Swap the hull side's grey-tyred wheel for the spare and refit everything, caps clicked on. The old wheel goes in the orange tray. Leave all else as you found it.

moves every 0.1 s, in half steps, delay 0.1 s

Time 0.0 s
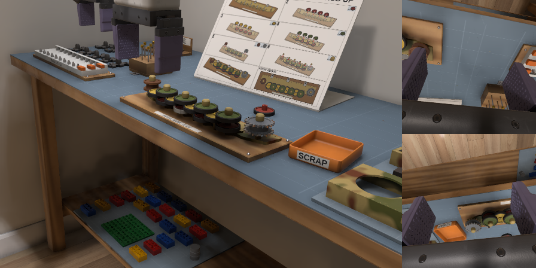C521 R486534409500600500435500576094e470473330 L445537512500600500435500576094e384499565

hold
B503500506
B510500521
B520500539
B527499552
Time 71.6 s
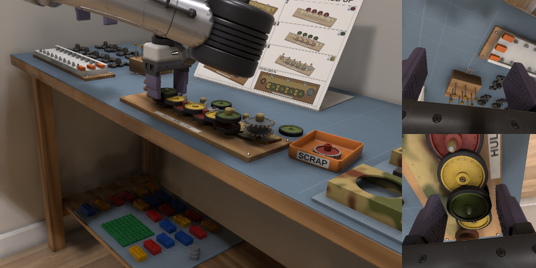C521 R488568486500600500424500435061e516523409 L439537536500600500421500561094e368498576

R506456502
R532456517
R562472531
R583496542
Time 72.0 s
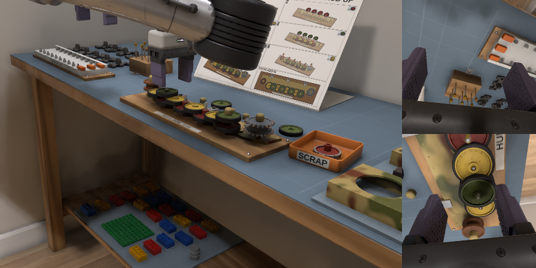C521 R495560489500600500424500435061e517519411 L439537536500600500421500561094e368498576

R595518546e502496527
R594536548
R589546544
R569548534
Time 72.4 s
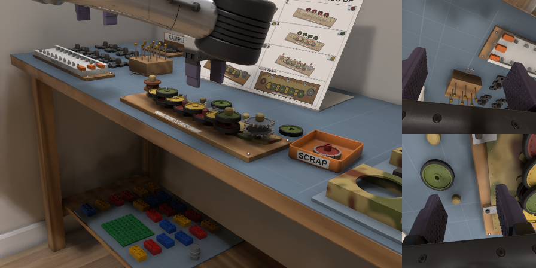C521 R512565498500600500424500435061e518519415 L439537536500600500421500561094e368499576

R546544522
R522528511
hold
hold
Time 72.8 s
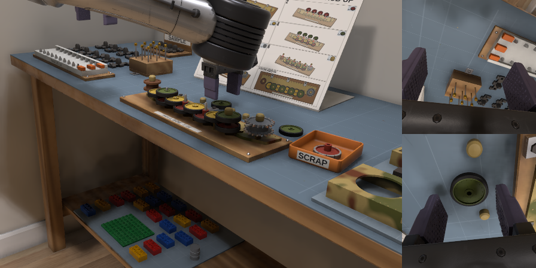C521 R520572502500600500424500435061e517522420 L439537536500600500421500561094e368499576

hold
R500518500
R499534502
R497534500
R500522500
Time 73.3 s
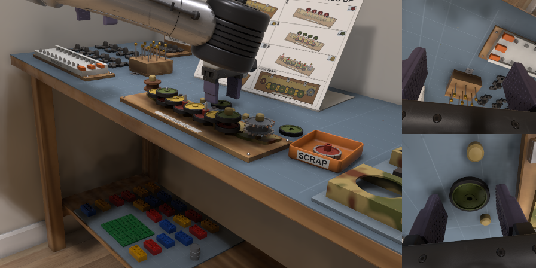C521 R520576502500600500424500435061e516524420 L439537536500600500421500561094e368499576

hold
hold
R500500500
R500500500500500500480
hold
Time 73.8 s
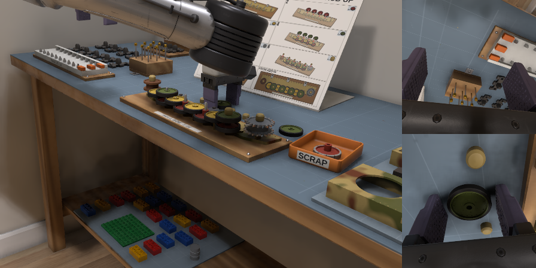C521 R520579502500600500424500435061e516525420 L439537536500600500421500561094e368499576

R500500500
hold
hold
hold
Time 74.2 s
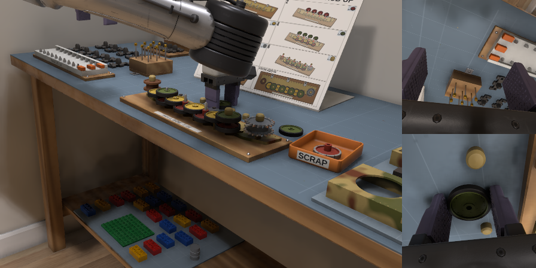C521 R520579502500600500424500435049e516525420 L439537536500600500421500561094e368499576

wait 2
R495472494
R488444486
R478426469
R466426452
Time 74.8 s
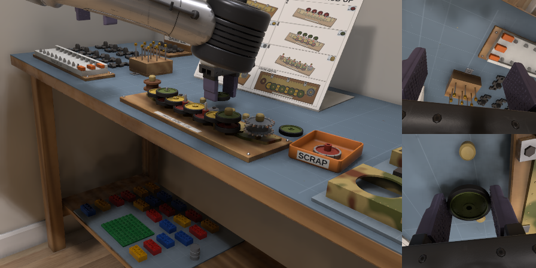C521 R518569499500600500424501435049e517521417 L439537537500600500421500561094e368499576

R454434435
R444452425
R438474419e497472428
R440494417e492476427
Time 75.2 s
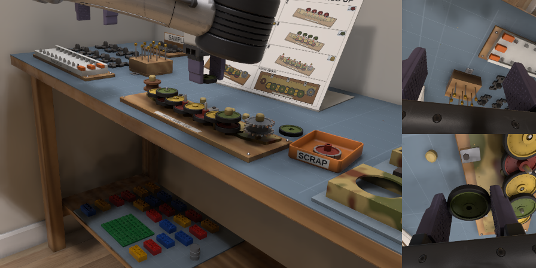C521 R508559486501600501424501435049e518517407 L439537536500600500421500561094e368499576

R450512433e491486438
R466524455
R484520478
hold
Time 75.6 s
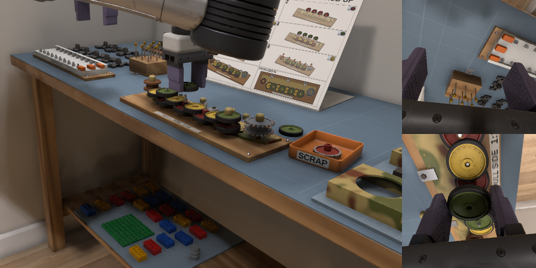C521 R499562474500600500424500435049e516514394 L439537536500600500421500561094e368499576

hold
R500500500
hold
R498508499
R501518498
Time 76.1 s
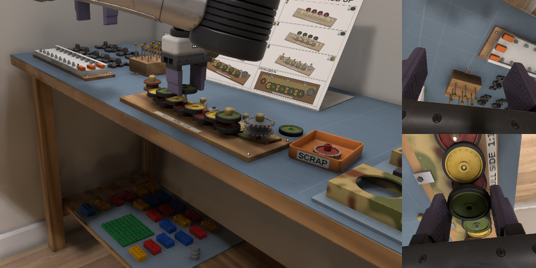C521 R499562474500600500424500435049e516514394 L439537536500600500421500561094e368498576

R501528498
R500530500
R500522500
hold
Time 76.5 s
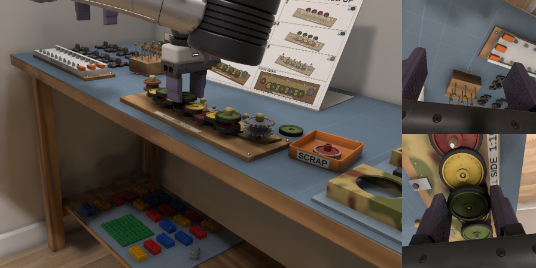C521 R499567473500600500424500435049e515515393 L439537536500600500421500561094e368498576

hold
hold
R500502500500500500512
hold
hold
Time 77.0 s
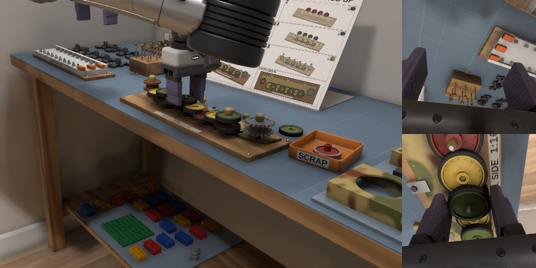C521 R499568473500600500424500435049e515516393 L439537536500600500421500561094e368498576

hold
hold
hold
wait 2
R500482500
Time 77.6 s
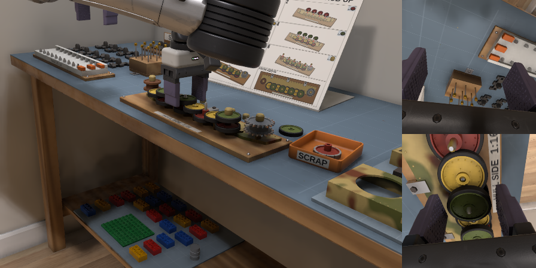C521 R499568473500600500424500435061e515516393 L439537536500600500421500561094e368498576

R504464498
R529454494
R558456489
R583472482
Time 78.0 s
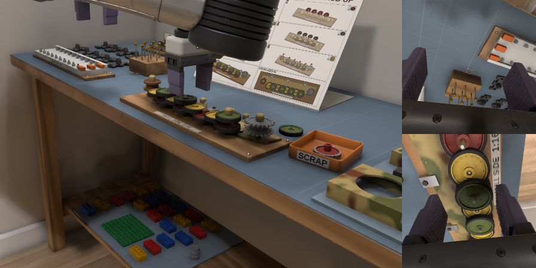C521 R505560472500600500424500435061e515512391 L439537537500600500421500561094e368498576

R598494479
R603512480
R604522478
R603530480
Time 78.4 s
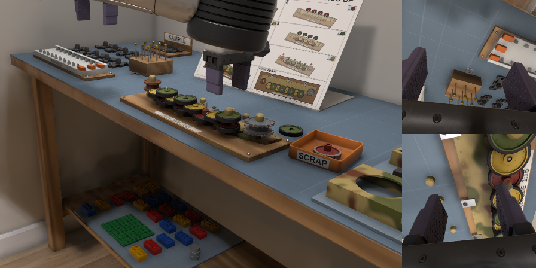C521 R523560468500600500424500435061e515510387 L439537536500600500421500561094e368499576

R601534478
R600538480
R596540482
R578536486e504508518
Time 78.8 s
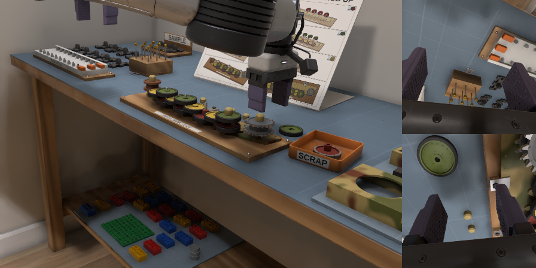C521 R544567464499600500424500435061e515511388 L439537536500600500421500561094e368498576

R556528489
R531516496
hold
R500502500
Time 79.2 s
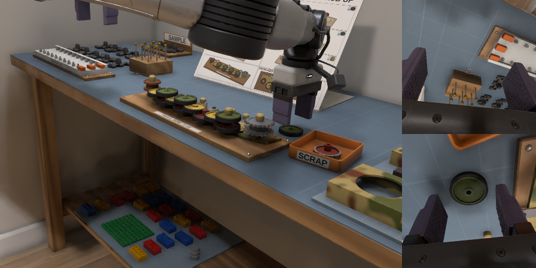C521 R554572462500600500424500435061e515513391 L439537536500600500421500561094e368498576

hold
R500504500
R500518500
R500534500
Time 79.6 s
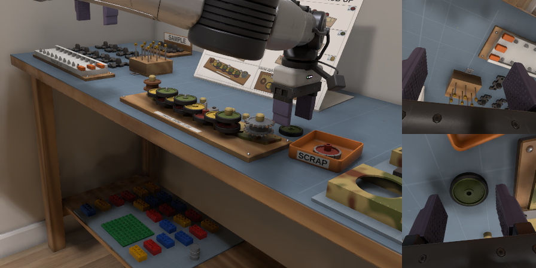C521 R554573462500600500424500435061e515513391 L439537536500600500421500561094e368498576

R500534500
R500522500
R499510502
hold
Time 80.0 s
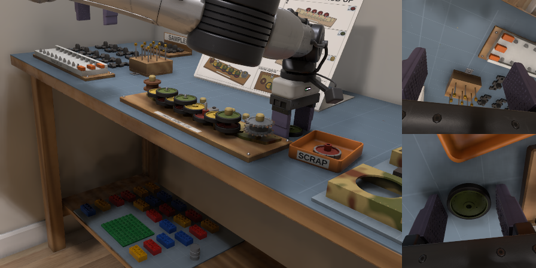C521 R554579462500600500424500435061e515515392 L439537536500600500421500561094e368498576

R500500500
R500500500500500500480
hold
hold
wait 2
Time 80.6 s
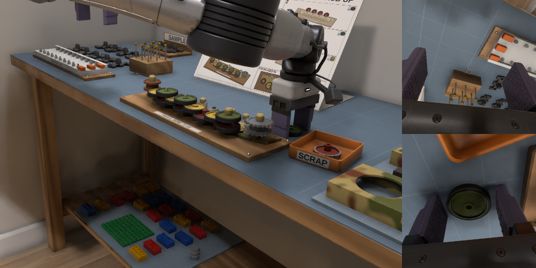C521 R554579462500600500424500435054e515515392 L439537536500600500421500561094e368498576

hold
hold
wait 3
R493474500
R480448500
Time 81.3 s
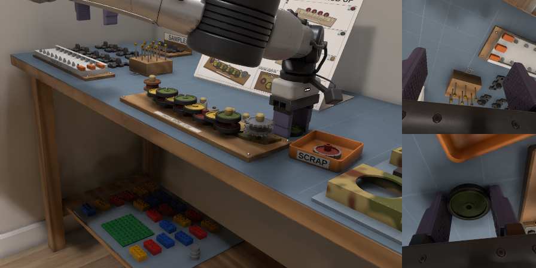C521 R554579462500600500424500435049e515515392 L439537536500600500421500561094e368498576

R461432498
R440432497
R421440498
R411452498
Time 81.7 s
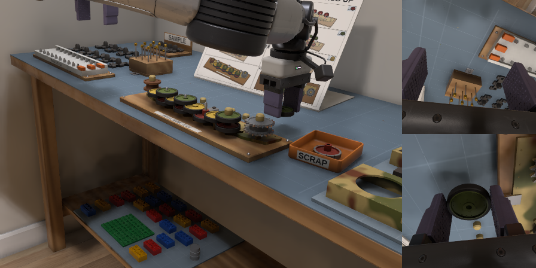C521 R547566462501600500424501435049e514510387 L439537536500600500421500561094e368498576

R404466498
R401478498
R398494499
R401506498
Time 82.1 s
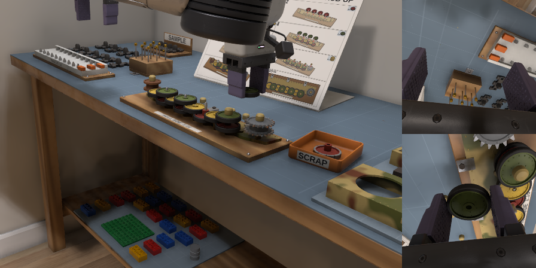C521 R525558461501600500424501435049e512507380 L439537536500600500421500561094e368498576

R421518498
R444524498
R472518501
hold
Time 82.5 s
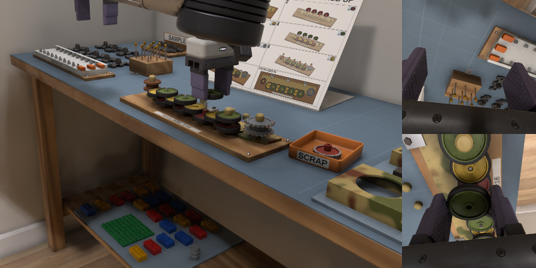C521 R511561461500600500424500435049e512507380 L439537536500600500421500561094e368498576

hold
hold
R498508499
R498518499
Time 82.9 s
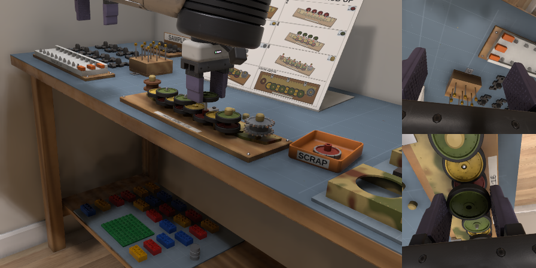C521 R510562461500600500424500435049e512508380 L439537536500600500421500561094e368498576

R500528500
R501530498
R501522498
R500508500
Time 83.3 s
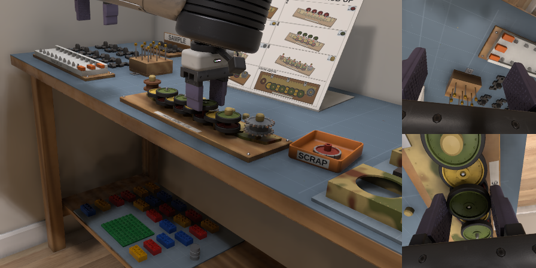C521 R510567461500600500424500435049e512509380 L439537537500600500421500561094e368498576

hold
hold
R500502500500500500512
hold
hold
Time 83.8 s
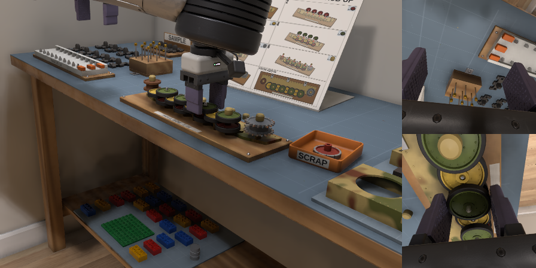C521 R510568461500600500424500435049e512509380 L439537536500600500421500561094e368498576

hold
hold
hold
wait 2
R500470500
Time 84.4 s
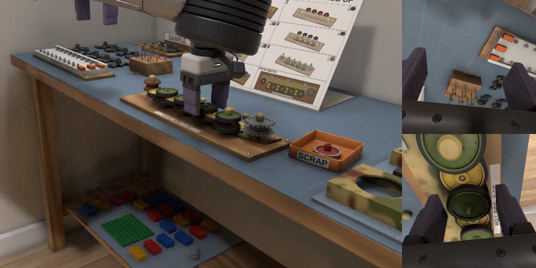C521 R509568461500600500424500435061e512509380 L439537536500600500421500561094e368498576

R501444506500500500467
R501446536e513496532
R499470572e524514571
R497494598e526536599
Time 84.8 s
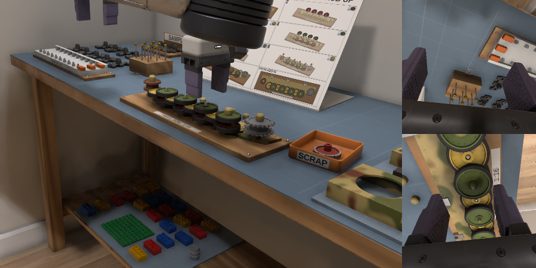C521 R510559468500600500424500435047e514509387 L439537536500600500421500561094e368498576

R497510608e521542608
R498524609
R498530609
R498538606
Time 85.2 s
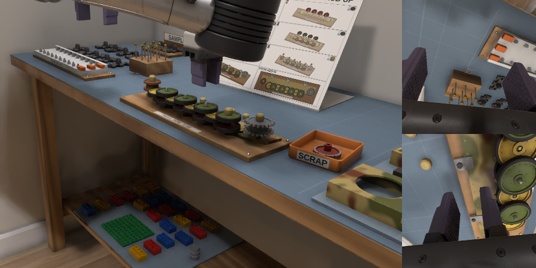C521 R509562491500600500424500435028e518518409 L439537536500600500421500561094e368498576

R497542600
R498544579
R499538554
R501524526
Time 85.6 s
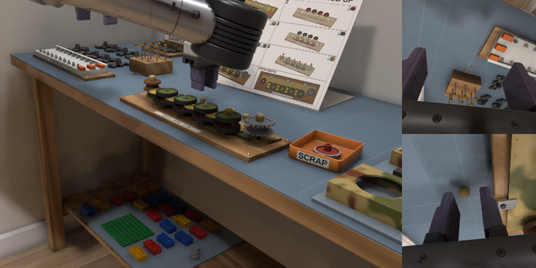C521 R509571508500600500424500435028e516524426 L439537537500600500421500561094e368498576

hold
R501502498
hold
R500504500
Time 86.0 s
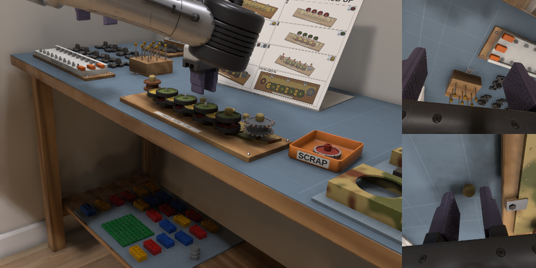C521 R509572509500600500424500435028e515525427 L439537536500600500421500561094e368498576

R500518500
R501534498
R500534500
R500522500
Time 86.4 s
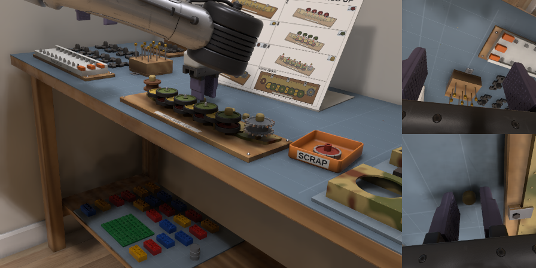C521 R509577509500600500424500435028e515526427 L439537536500600500421500561094e368499576

hold
hold
R500500500
R500500500500500500480
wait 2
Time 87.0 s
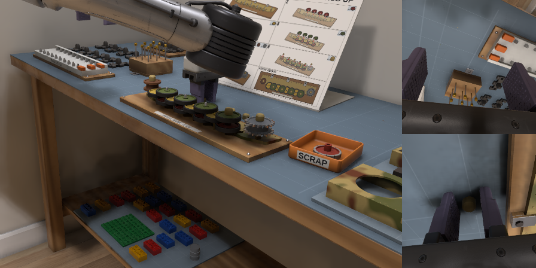C521 R509578509500600500424500435028e515527427 L439537536500600500421500561094e368498576

hold
hold
hold
hold
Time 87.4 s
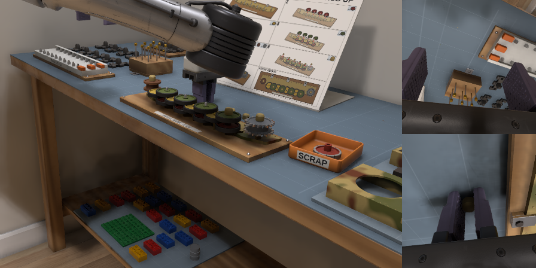C521 R509578509500600500424500435015e515527427 L439537536500600500421500561094e368498576

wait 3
R492474491
R480446477
R462430457
R447434440
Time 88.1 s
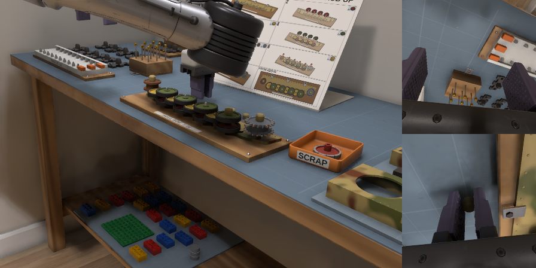C521 R507573507500600500424500435015e515525425 L439537537500600500421500561094e368498576

R432448427e510472447
R429464422
R439484432
R454498451
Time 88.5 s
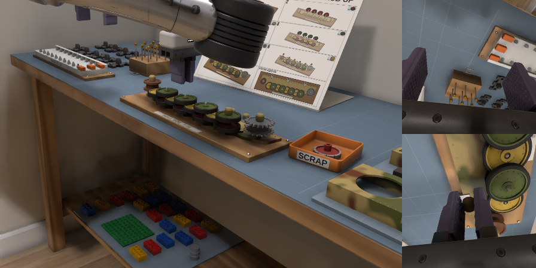C521 R494562493501600501424501435015e517520414 L439537536500600500421500561094e368499576

R475504474
R492502491
hold
hold
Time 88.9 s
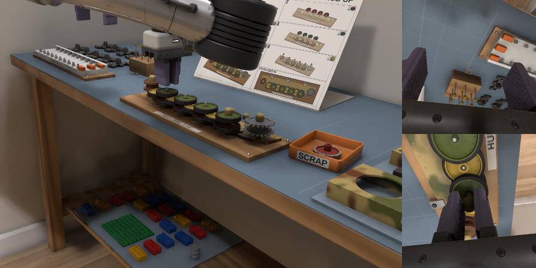C521 R488562486500600500424500435015e517520409 L439537536500600500421500561094e368499576

R499506502
R500514500
R500516500
R500516500
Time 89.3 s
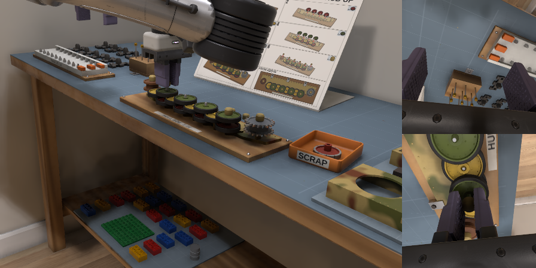C521 R488563486500600500424500435015e517520409 L439537536500600500421500561094e368499576

R500514500
R500514500
hold
hold
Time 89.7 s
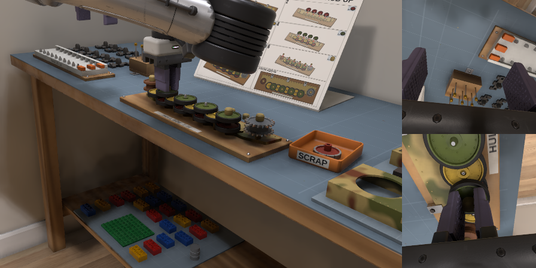C521 R488565486500600500424500435015e517521409 L439537536500600500421500561094e368499576

hold
R500504500
R500498500
hold
R500496500
hold
hold
R500496500500500500513
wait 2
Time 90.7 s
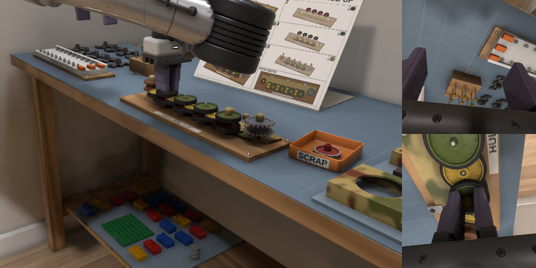C521 R488565486500600500424500435015e517521409 L439537536500600500421500561094e368499576

hold
hold
hold
hold
hold
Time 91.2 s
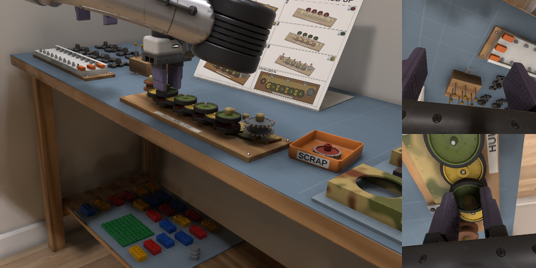C521 R488564486500600500424500435028e517521409 L439537536500600500421500561094e368499576

R500478500
R506458499
R538462503
R574486508
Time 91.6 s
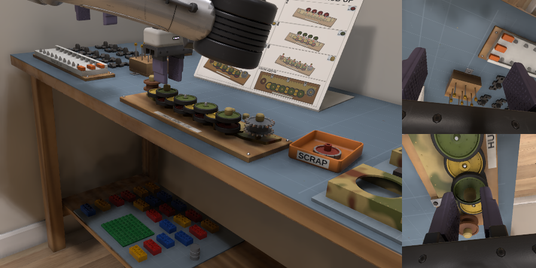C521 R489559486500600500424500435028e517519409 L439537536500600500421500561094e368499576

R597512510
R604534511
R607548510
R602554511
